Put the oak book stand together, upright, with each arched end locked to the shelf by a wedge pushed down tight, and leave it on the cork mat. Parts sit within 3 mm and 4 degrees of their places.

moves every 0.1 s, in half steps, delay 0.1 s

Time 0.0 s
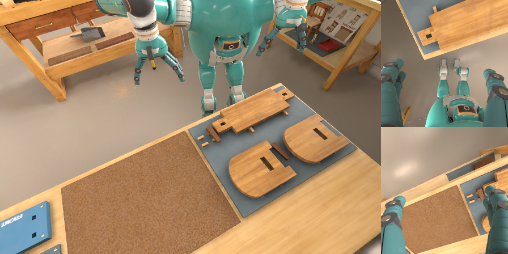C555 R470608377500600499600500509126t500425646i512574647m488574647e428571436 L575613409500600501400500492126t500575645i512426647m488426647e643567439

hold
R500494500e498506495 L500494500e501508492
R499480502e495512485 L500480500e501514481
R499464502498500499500e497508481 L500464500498500499500e498508478
R500450500e501500481 L499452502e495500479
R500442500e508492480 L499444502e490492481
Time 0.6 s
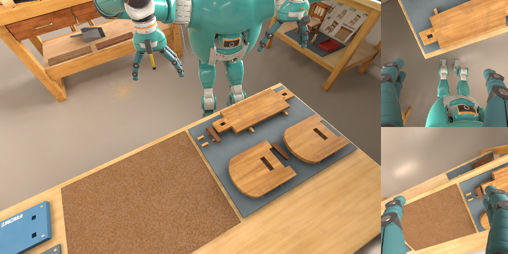C555 R470602378501600498600499509126t500425646i512574647m488574647e427573434 L575607409500600500400500492126t500575645i512426647m488426647e642568436

R500448500e508484484 L500450500e492484488
R500458500e506478491 L502460501e494482493
R500460500e505468498 L500460500e494480493
R500460500e504462501 L500460500e492480493
R500470500e502460505 L501468498e493484495
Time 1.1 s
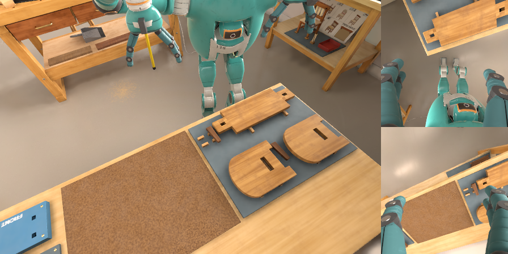C555 R470588378501600498600499509126t500425646i512574647m488574647e429568431 L575593409500600500400500492126t500575645i512426647m488426647e640564433

R501490498502500501500e500474504 Le494498493
R501504496 L499502497
L499504497502500501500
hold
hold
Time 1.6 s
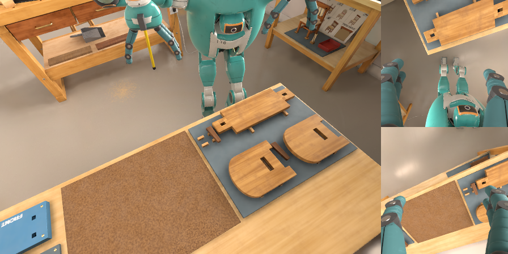C555 R470587377501600499600500509126t500425646i512574647m488574647e429562431 L575592409500600501400500492126t500575645i512426647m488426647e639563432

hold
B502498501
B506494505
B513488510
B520481515
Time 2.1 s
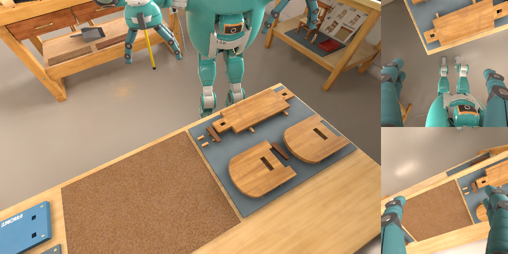C555 R470586375500600499599500510126t500425646i512574647m488574647e429562430 L575591408500600501400500491126t500575645i512426647m488426647e639563431

B527475520
B531471524
L499500497 B534469526
B536467527
B536467527
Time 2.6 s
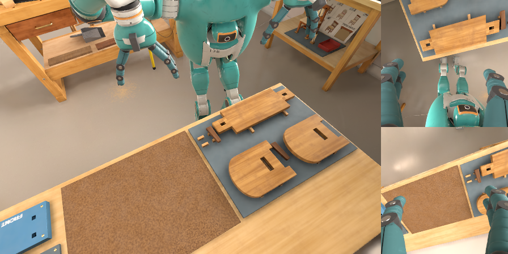C555 R469586352501600499598500519126t500425646i512574647m488574647e424562406 L570591394500600501402500483126t500575645i512426647m488426647e633563423

B535468526
B532470524
B528474522
B522479518
B516485512
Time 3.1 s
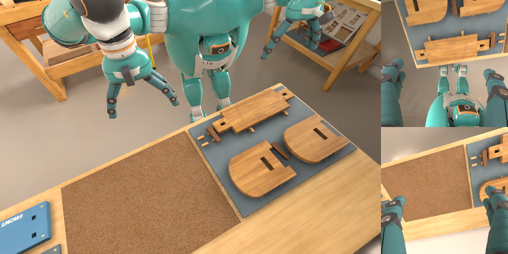C555 R469587327501600499596499528126t500425646i512574647m488574647e420562375 L567591377500600501404500474126t500575645i512426647m488426647e627563413

B509491507
hold
hold
hold
hold
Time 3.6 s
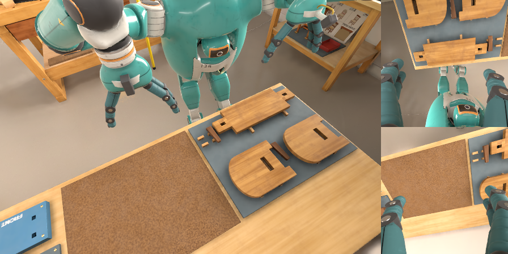C555 R470586323501600499596500529126t500425646i512574647m488574647e419562367 L566591375500600501404500472126t500575645i512426647m488426647e625563410

hold
R498500499
hold
hold
hold
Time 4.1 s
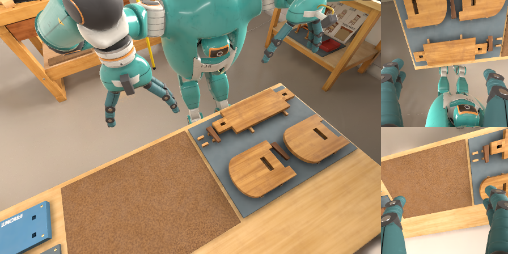C555 R470586323501600499596500529126t500425646i512574647m488574647e419562368 L566591375500600501404500472126t500575645i512426647m488426647e625563410

hold
Rt500497498i500504498m500504498
Rt500488493i500512494m500512494
Rt500479486i500522487m500522487
Rt500477483i500524484m500524484
Rt500484486i500518487m500518487
hold
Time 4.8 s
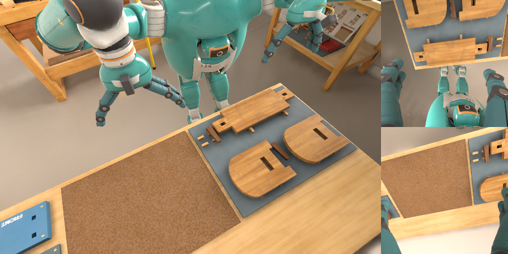C555 R470586323501600499596500529126t500403631i512596634m488596634e419562368 L566591375500600501404500472126t500575645i512426647m488426647e625563410

hold
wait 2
R503502499
R508504497498500499500
R514508492497498497500
R524510488495498496500
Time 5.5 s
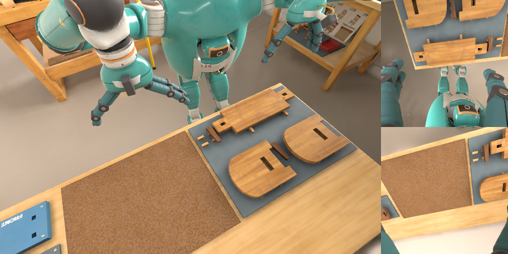C555 R471587322501600499596499529126t500399626i512602629m488602629e420562367 L566591375500600501404500472126t500575645i512426647m488426647e625563410

R535516482493498495500e514500492
R543520478494496493500e516498491
R551524475491494490500e517502490
R560526472489494489500e522502487
R570532470487494489500e525506486
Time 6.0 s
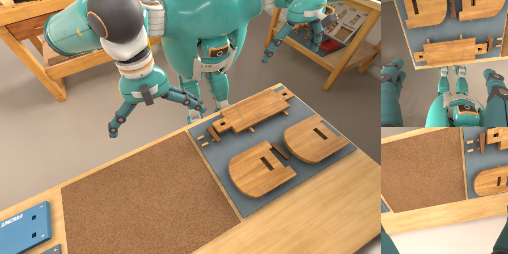C555 R481591317507600493594496533126t500399626i512602629m488602629e423563365 L566591375500600501404500472126t500575645i512426647m488426647e625563410

R577532468484492487500e527504485
R582536466482488486500e530508484
R587536465479484487500e531504486
R589538466471478491500e531504486
R589532466462466494500e528500489
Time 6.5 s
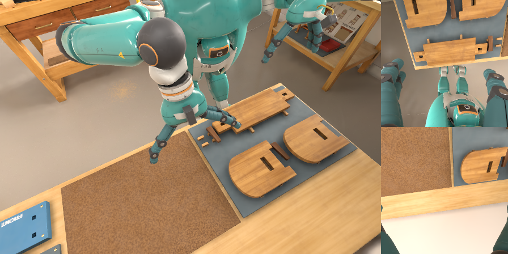C555 R502600308518596480590492542126t500399626i512602629m488602629e432564361 L566591375500600501404500472126t500575645i512426647m488426647e625564410

R585532465452452501500e524498492
R581526469440436511500e519498495
R581516480429420522500e512496498
R581510497422408529500e508490501
R584506520420400533500e506488502
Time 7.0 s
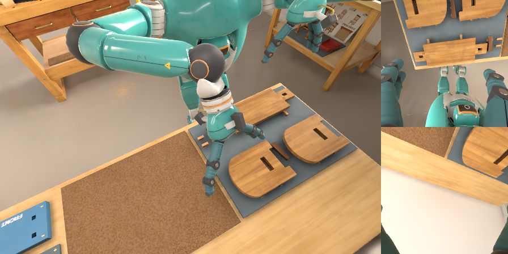C555 R525607298531581450558526577126t500399626i512602629m488602629e438564358 L566591375500600501404500472126t500575645i512426647m488426647e625563410

R589508546420396535500e507486503
R591504564420396533500e507486503
R587500573423400528500e504498500
R585484568427408516500e507498498
R581472556431416507500e512502496
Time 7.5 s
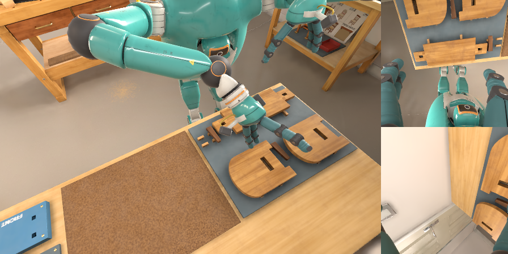C555 R550608311565552444471584545126t500399626i512602629m488602629e441561359 L566591375500600501404500472126t500575645i512426647m488426647e625563410

R576458543433424501500e517506494
R562458533436432499500e518512492
R553464529438436499500
R540484531438438506500
R525500529440440511500
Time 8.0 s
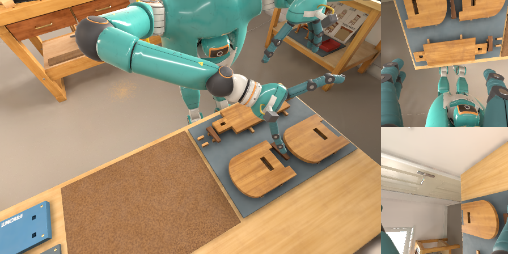C555 R570598323592529475463585463126t500399626i512602629m488602629e446562357 L566591375500600501404500472126t500575645i512426647m488426647e625563410

R512518529444442517500e518516492
R501536524446444522500e521520491
R493552519449446527500e524516492
R485562511452448530500e529512492
R479566505454450536500e535512494 Le500498500
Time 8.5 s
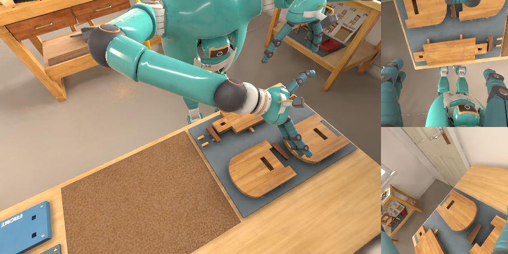C555 R572605331591541508486546412126t500399626i512602629m488602629e452566355 L566591375500600501404500472126t500575645i512426647m488426647e625563410

R475568497457454537500e538512496
R472566489461458538500e539510498
R468568483466462538500e539512498
R466554478470468538500e539512498
R464550477475472537500e537514499
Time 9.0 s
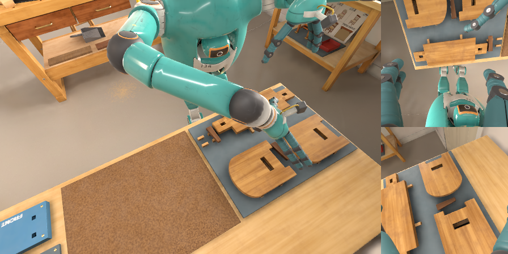C555 R565623329565574519518509402126t500399626i512602629m488602629e461569354 L566591375500600501404500472126t500575645i512426647m488426647e625564410

R462540476478474534500e534510501
R463534475481478533500e532510502
R465530475483482532500e529510503
R468524479486486529500e526506504
R471516480489490523500e521508502
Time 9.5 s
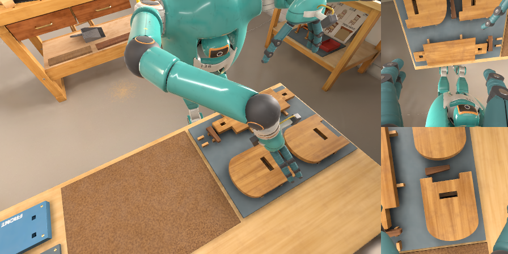C555 R554635323534593513538499408126t500399626i512602629m488602629e470573354 L566591375500600501404500472126t500575645i512426647m488426647e625564410

R474512483492492520500
R479510487494494515500
R487504490496494511500
R491502494497496507500
hold
